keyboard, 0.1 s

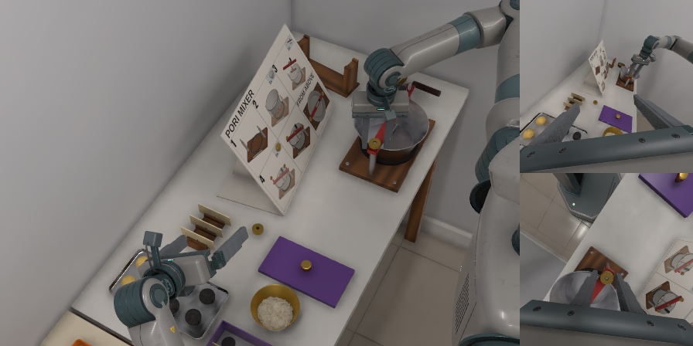R 220 1306 1092, 1 100 2, -100 1 4, 42. L -156 1115 700, 35 52 78, 91 -39 -14, 128. Base. Camera 1448, -4 79 61, 100 5 0

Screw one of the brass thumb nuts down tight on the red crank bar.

R> q12
